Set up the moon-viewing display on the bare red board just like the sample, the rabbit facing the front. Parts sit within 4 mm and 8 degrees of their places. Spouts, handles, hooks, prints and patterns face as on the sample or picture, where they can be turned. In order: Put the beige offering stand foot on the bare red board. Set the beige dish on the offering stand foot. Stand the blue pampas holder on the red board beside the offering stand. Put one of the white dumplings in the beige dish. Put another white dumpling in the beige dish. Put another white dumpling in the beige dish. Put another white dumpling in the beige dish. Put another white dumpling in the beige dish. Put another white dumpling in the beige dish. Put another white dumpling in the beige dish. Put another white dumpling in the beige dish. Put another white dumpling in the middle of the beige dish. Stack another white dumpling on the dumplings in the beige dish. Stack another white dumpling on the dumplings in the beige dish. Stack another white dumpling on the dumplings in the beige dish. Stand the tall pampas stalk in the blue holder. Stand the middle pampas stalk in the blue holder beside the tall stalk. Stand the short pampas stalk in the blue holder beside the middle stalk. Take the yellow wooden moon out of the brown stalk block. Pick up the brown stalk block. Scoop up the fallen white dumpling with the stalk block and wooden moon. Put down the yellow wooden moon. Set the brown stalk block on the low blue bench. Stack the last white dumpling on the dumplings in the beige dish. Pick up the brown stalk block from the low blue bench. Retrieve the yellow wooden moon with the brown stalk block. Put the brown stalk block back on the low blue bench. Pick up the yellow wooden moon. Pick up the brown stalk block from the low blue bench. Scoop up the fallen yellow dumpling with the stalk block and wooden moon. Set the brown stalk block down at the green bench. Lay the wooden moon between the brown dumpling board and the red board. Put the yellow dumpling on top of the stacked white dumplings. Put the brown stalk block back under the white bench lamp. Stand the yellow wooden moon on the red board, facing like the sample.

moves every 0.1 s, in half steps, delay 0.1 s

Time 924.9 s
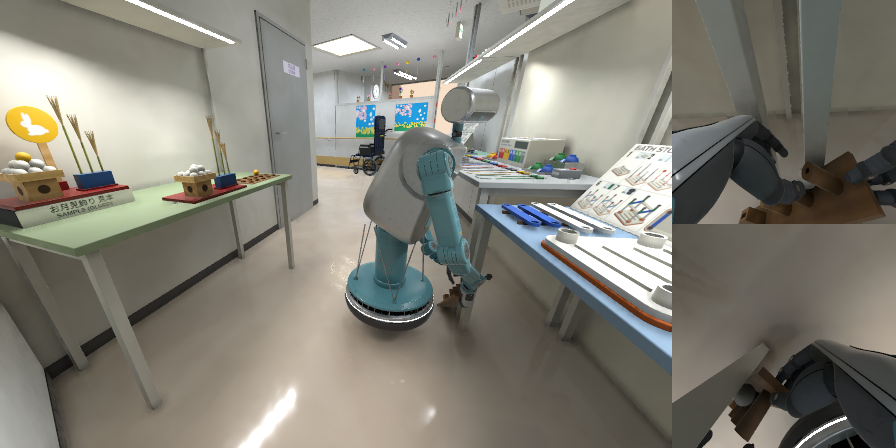C522 R658697497512549587499587451008t515537624i522559625m504559625e606603438 L662692520518583447404502471026t515482624i515425626m507457574e615599583

L506522489
L506522489500498500500
L506522491
L505518493
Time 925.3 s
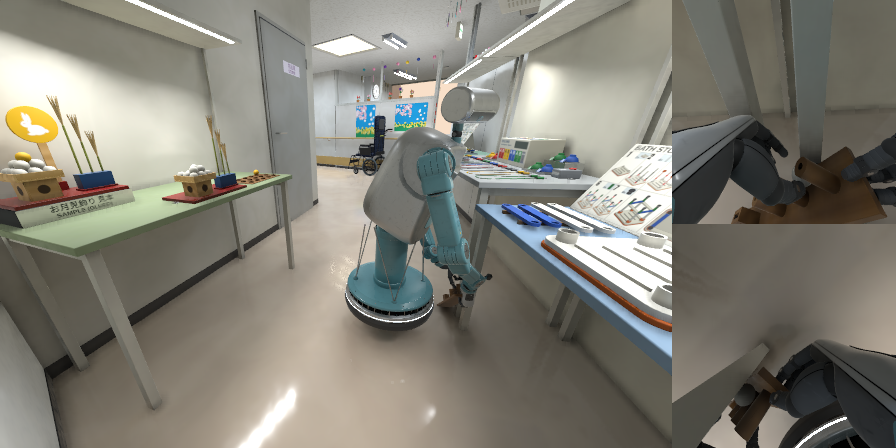C522 R658697497512549587499587451008t515537624i522559625m504559625e606603438 L663696518518583447404502471026t515482624i515425626m507457574e618601578

L504514493
L501512494
L503510495
L505510495
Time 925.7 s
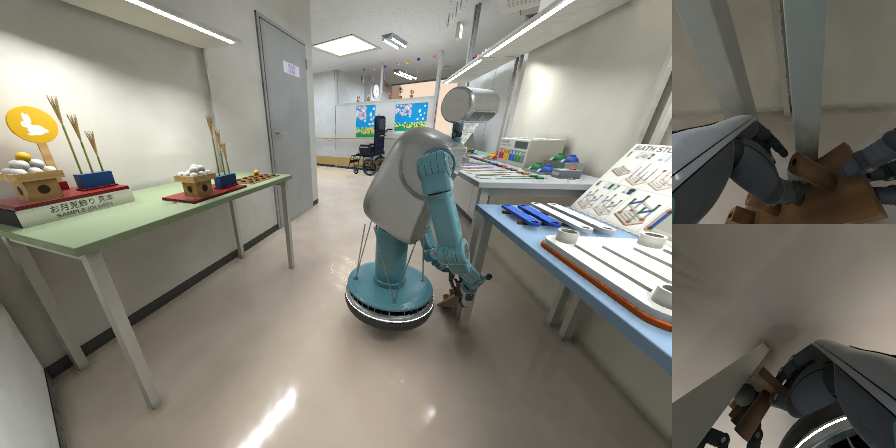C522 R658697497512549587499587451008t515537624i522559625m504559625e606603438 L664700517518583447404502471026t515482624i515425626m507457574e621603574

L503512495
L503512495
L503510495
L501510494
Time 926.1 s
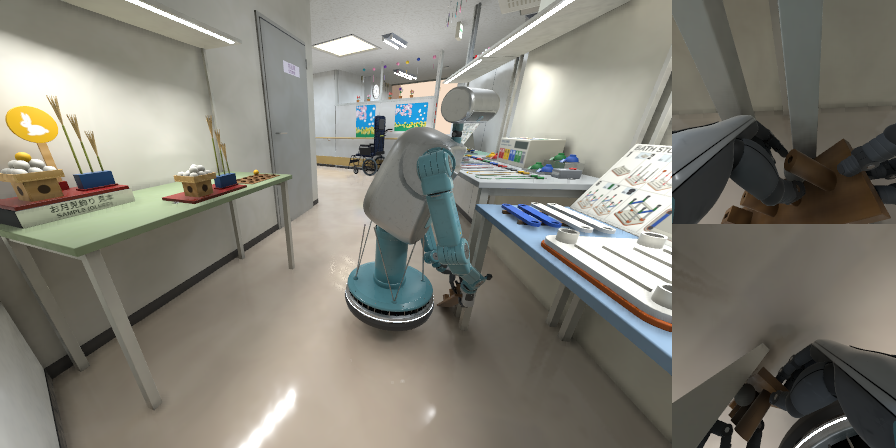C522 R658697497512549587499587451008t515537624i522559625m504559625e606603438 L665702515518583447404503471026t515482624i515425626m507457574e623604571

L503510495
L503510495
L501508496
L500504498
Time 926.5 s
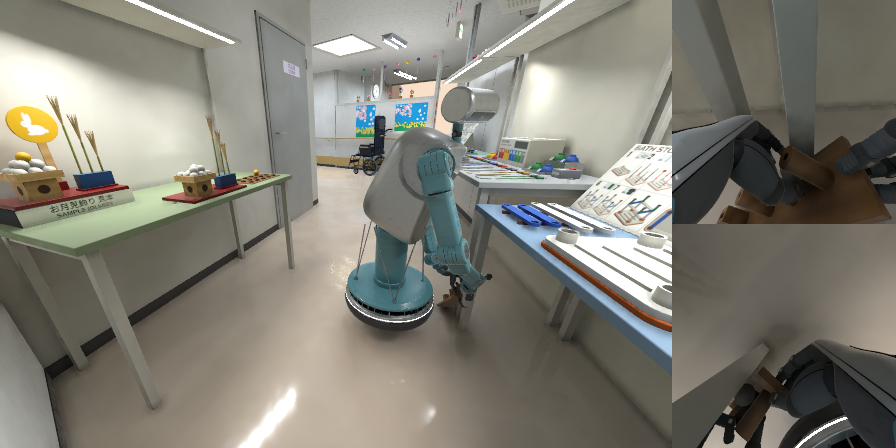C522 R658697497512549587499587451008t515537624i522559625m504559625e606603438 L665704514518583447404502471026t515482624i515425626m507457574e624605568

hold
Rt503530486m501488495
hold
Lt500497500i500503500
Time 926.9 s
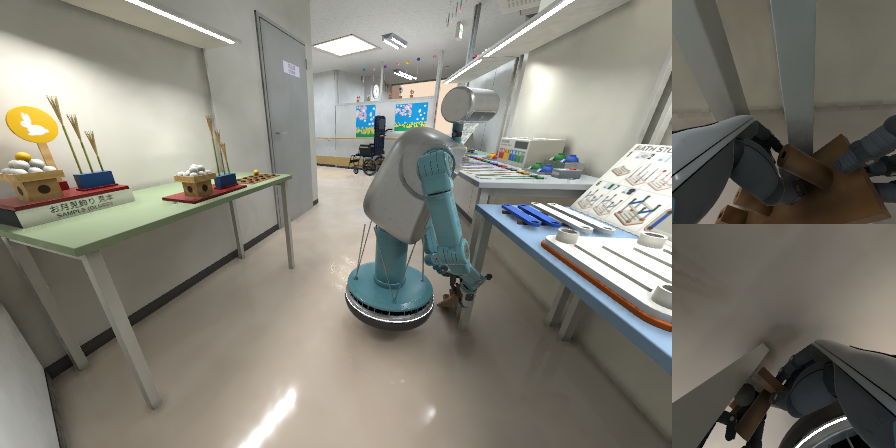C522 R658697497512549587499587451008t515537624i522559625m504559625e606603438 L665705514518583447404502471026t515482624i515425626m507457574e625605568

L500502500t500491500i500509500
Lt500497500i500503500
L500502498t501494499i501506499m500500499
Lt501491498i501509498m500500497
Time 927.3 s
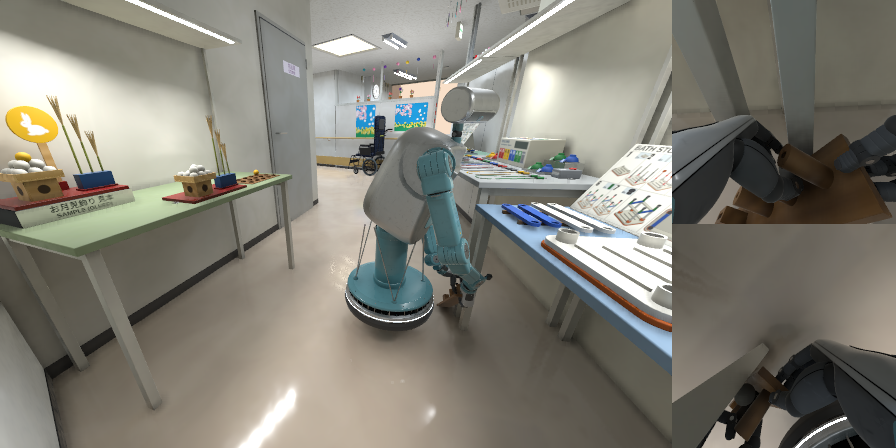C522 R657697497512549587499587451008t516537624i522560625m505560625e606603438 L665705514518583447404502471019t515477625i515429626m507457574e625606567

Lt501490498i501510498
Lt501490498i501511498m500500497
Lm500500497
Lm500500497
Lm500500497
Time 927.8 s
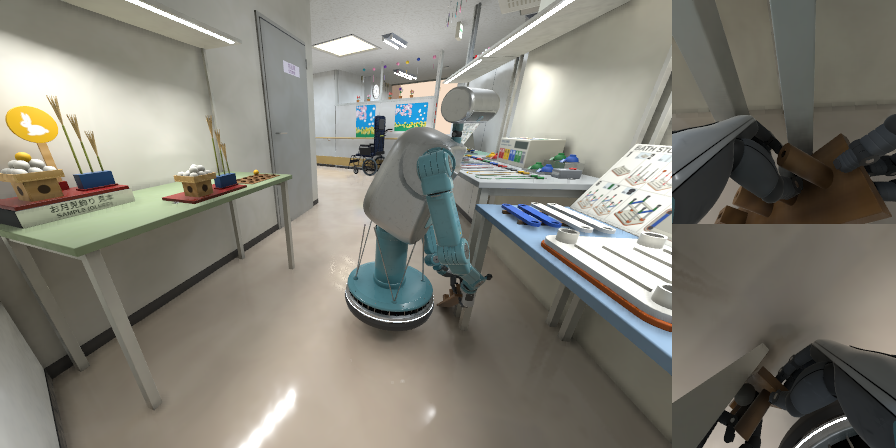C522 R657697497512549586499587451008t516537624i522560625m505560625e606603438 L665705514518583447404502471017t515476624i515430626m507457569e625606567

hold
Lm500500497
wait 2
L500496500m500499498
L500494502
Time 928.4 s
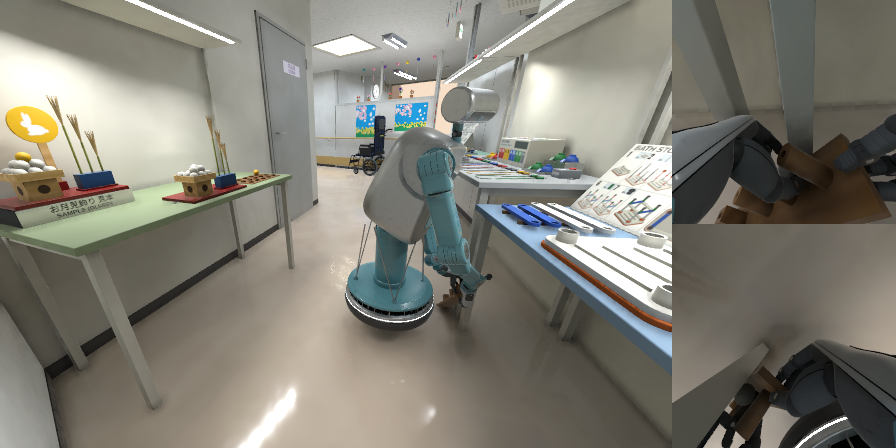C522 R657697497512549586499587451008t516537624i522560625m505560625e606603438 L665705514518583447404502471017t515476624i515430626m507457565e625606567

L499492506
L497490504
L497488504
L497490505
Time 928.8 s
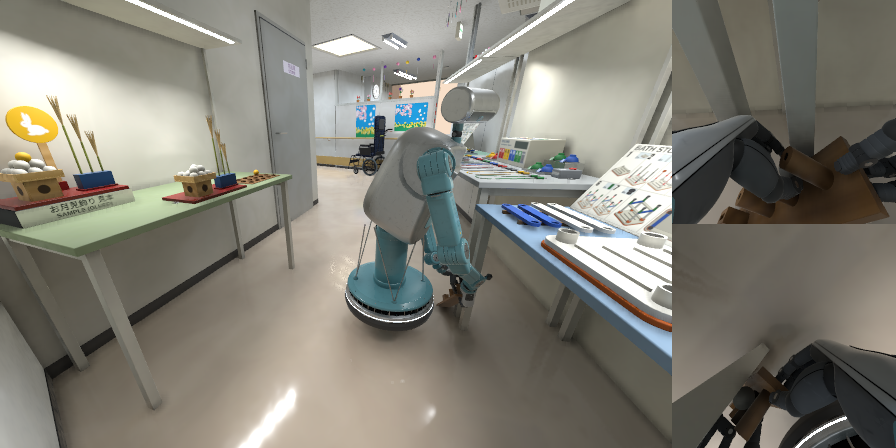C522 R658697497512549587499587451008t516537624i522560625m505560625e606603438 L665703515518583447404502471018t515476624i515430626m507456563e624605569

Rt503529486i498483493 L499492506
L499492504
hold
hold
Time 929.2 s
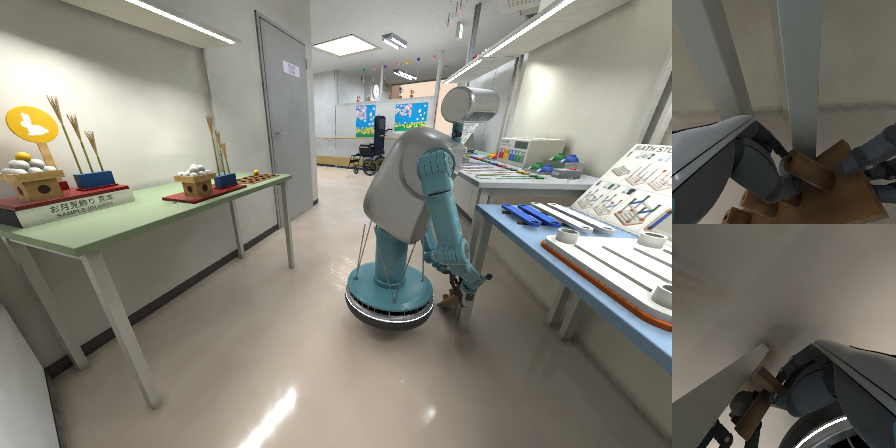C522 R658697497512549587500587451008t516537624i522560625m505560625e606603438 L664701516518583447404502471018t515476624i515430626m507456563e622604572

hold
R500500498 L500498498
R499502494504500499500
R500506492 L498496500
R500508490506502499500 L498494500
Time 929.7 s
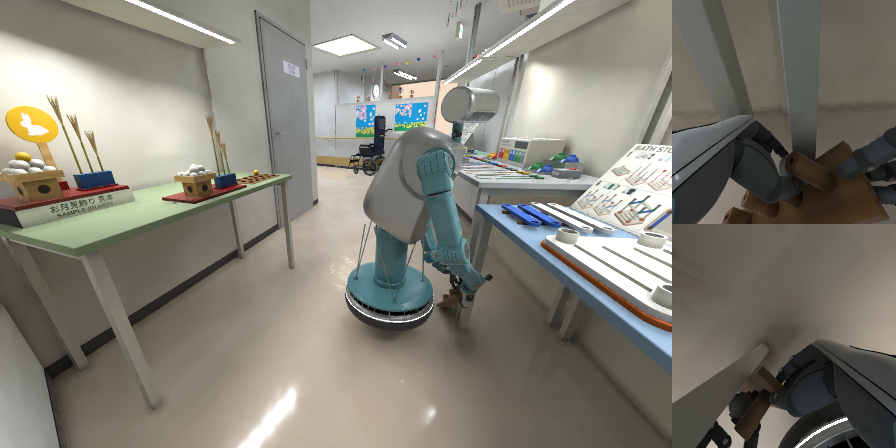C522 R657698496512548587500588452008t516537624i522560625m505560625e606603438 L664701515518583447404502471018t515476624i515430626m507456563e622604572

R500508492506502499500 L498494500
R498508489506500499500 L498494500
R498508489506500499500 L498494500
R498508489506500499500 L496494501
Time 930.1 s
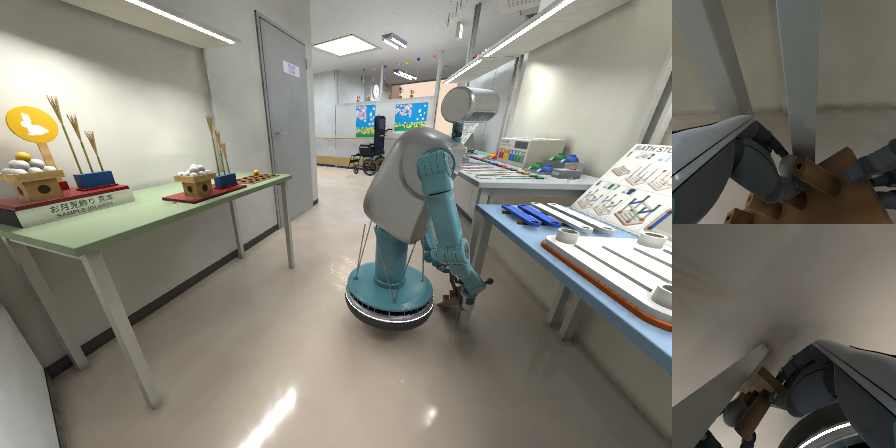C522 R657700494513545589500589455008t516537624i522560625m505560625e606603439 L664700515518583447404502471018t515476624i515430626m507456563e620603573

R498508491506500499500 L496494501
R498508491506500499500 L498494502
R500508492 L497494504
R499506494504500499500 L495494505
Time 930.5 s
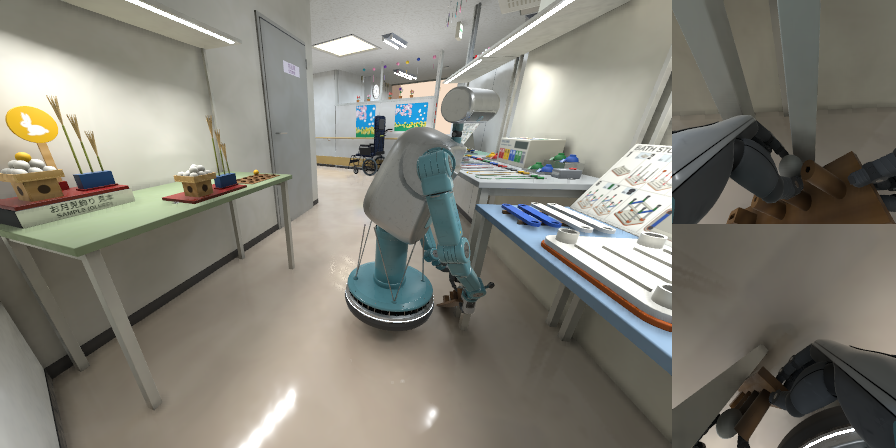C522 R657701492513542590500591458008t516537624i522560625m505560625e607603441 L663699516518583447404502471018t515476624i515430626m507456563e619603574

L493492507
L493492507
L493490507
L492488509
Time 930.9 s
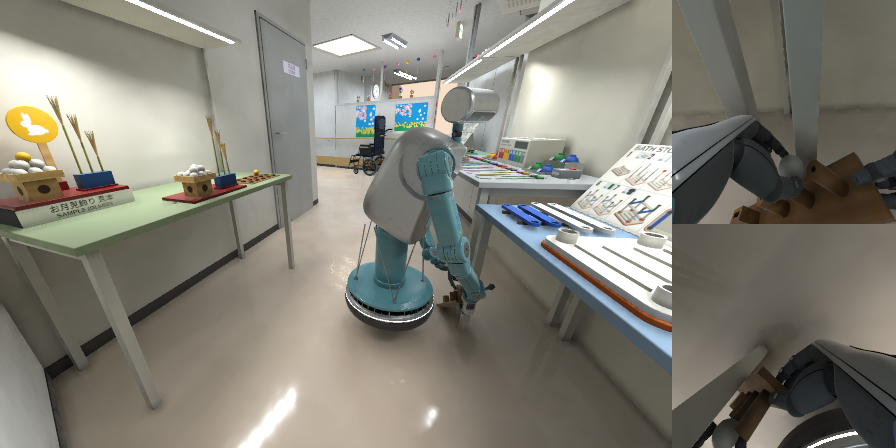C522 R657702492513541590500591459008t516537624i522560625m505560625e608603442 L662697517518583447404502471018t515476624i515430626m507456563e618602576

L492486511
L493482513
L492476519e492486531
L493472525
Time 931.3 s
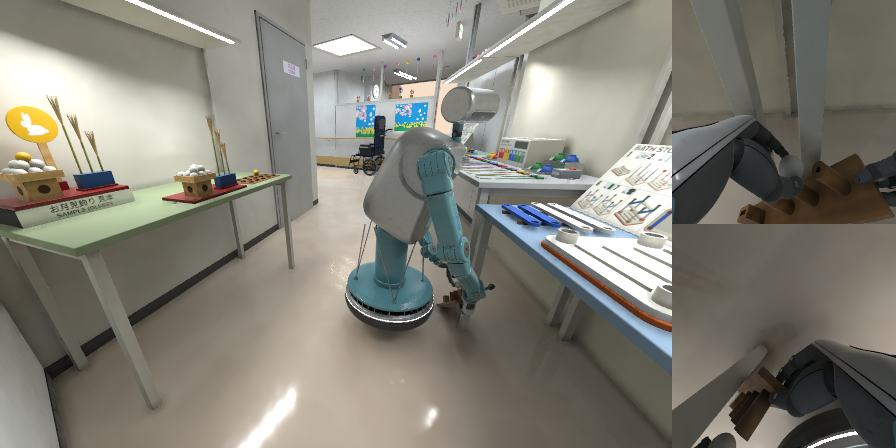C522 R657702492513541590500591459008t516537624i522560625m505560625e608603442 L660693519518583447404502471018t515476624i515430626m507456563e615600580

L495474525
L497478526
L496478530
L495476536
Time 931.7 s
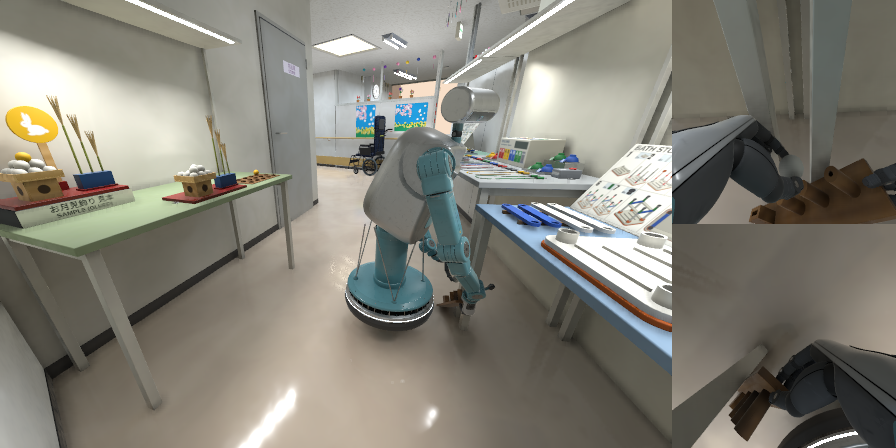C522 R657702492513541590500591459008t516537624i522560625m505560625e608603442 L659688525518583447404502471018t515476624i515430626m507456563e613596587

L494472538
L494472540
L494472538t500490498m500499499
L494472538
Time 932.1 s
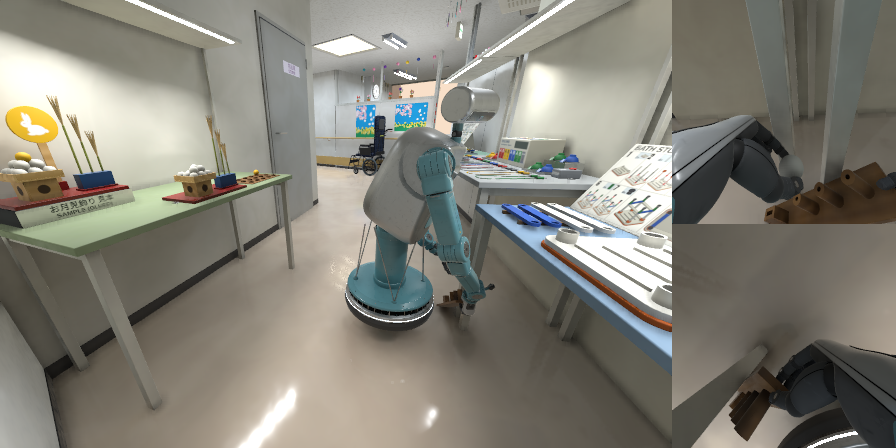C522 R657702492513541590500591459008t516537624i522560625m505560625e608603442 L658682533518583447404502471018t515476624i515430626m507456563e611591595

L496476532
L497482526
L499490514
hold
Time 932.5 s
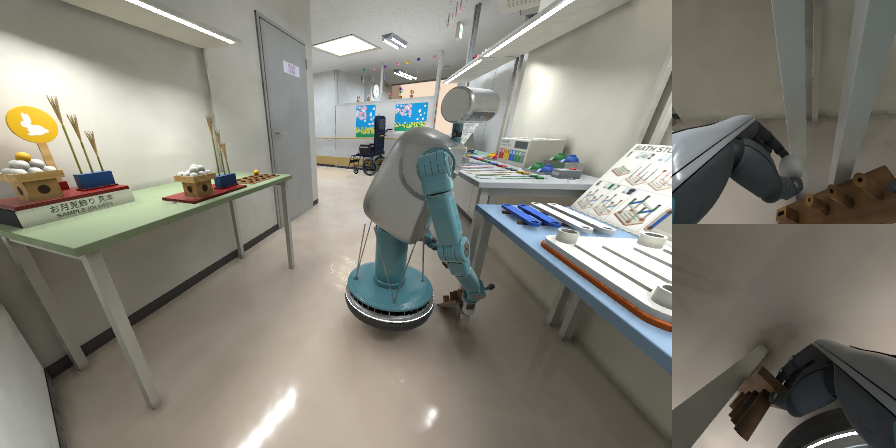C522 R657702492513541590500591459008t516537624i522560625m505560625e608603442 L657678539518583447404502471018t515476624i515430626m507455563e610586602

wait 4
R500498498
hold
hold
R502498500
hold
R502496502
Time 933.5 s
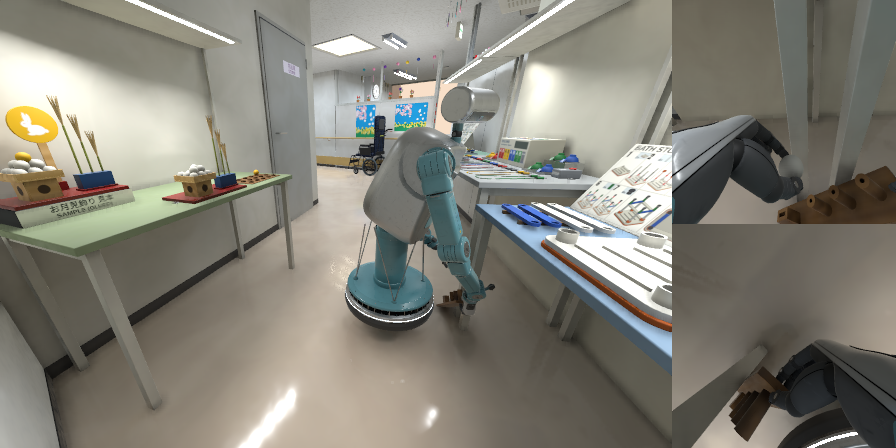C522 R657702492513541590500591459008t516537624i522560625m505560625e608603442 L657678540518583447404502471018t515476624i515430626m507455563e610585602

R499494504
R498488508498500500500
R499484514496500501500
R498478520494500501500
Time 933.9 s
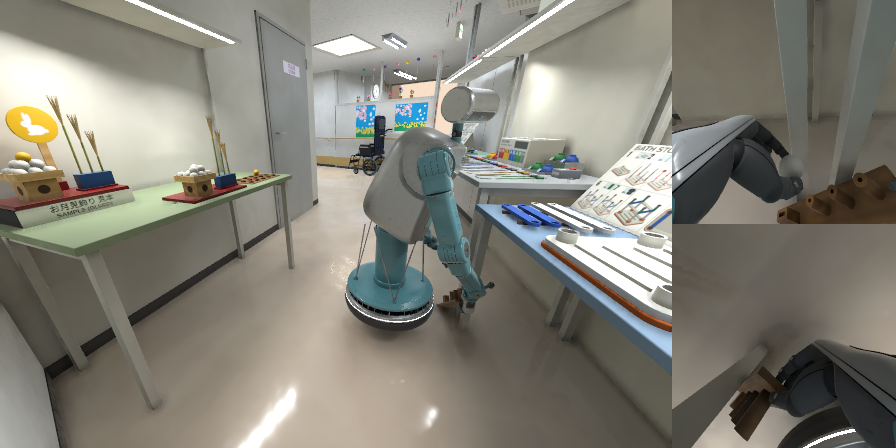C522 R657701493512543590500590457008t516537624i522560625m505560625e607603441 L657678540518583447404502471018t515476624i515430626m507455563e610585602

R498474522492500500500
R497472524492500500500
R499470524492500500500
R497472524492500500500
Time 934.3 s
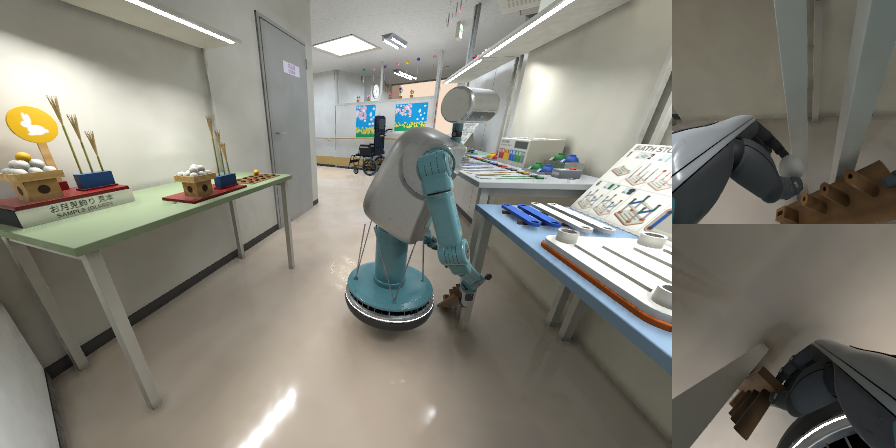C522 R657696497512549586500587451008t516537624i522560625m505560625e606603437 L657678540518583447404502471018t515476624i515430626m507455563e610585602

R498476522494502501500
R498480518496502501500
R500486512
R501492506
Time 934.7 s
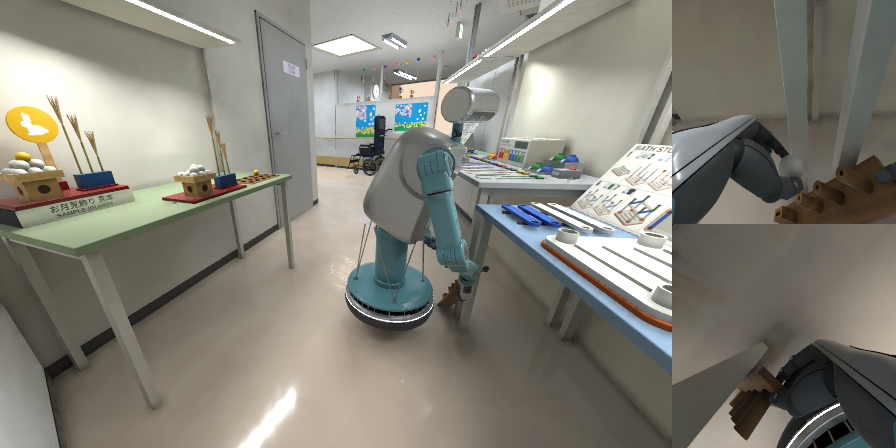C522 R656692501513554583499584445008t516537624i522560625m505560625e604603437 L657678540518583447404502471018t515476624i515430626m507455563e610585602

hold
hold
B499500500
B491497502
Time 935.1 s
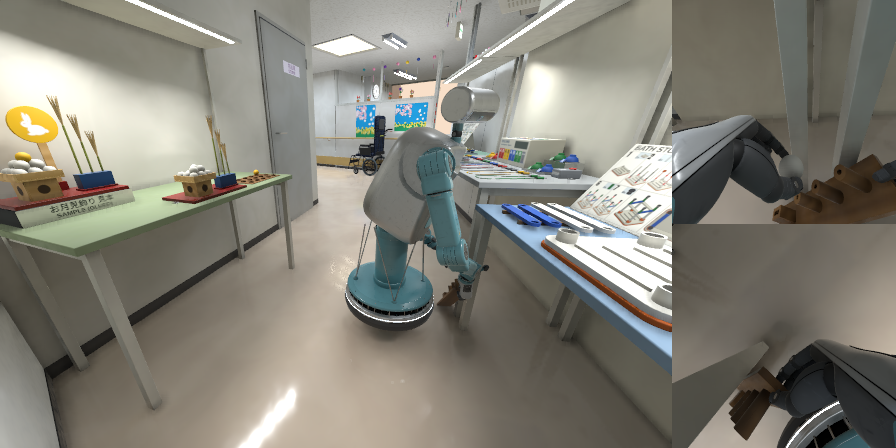C522 R656691502512554583499584446008t516537624i522560625m505560625e604603437 L657678540518583447404502471018t515476624i515430626m507455563e610585602

B478491506
B467487509
B466487509
B476491507
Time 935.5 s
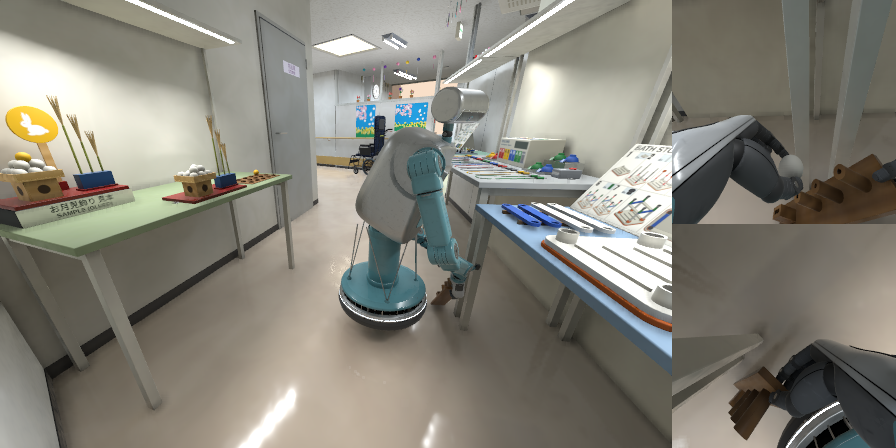C522 R646691504511554583500584446008t516537624i522560625m505560625e597603438 L646678542519583448405502469018t515476624i515430626m507455563e600585604

L500500500
hold
hold
hold
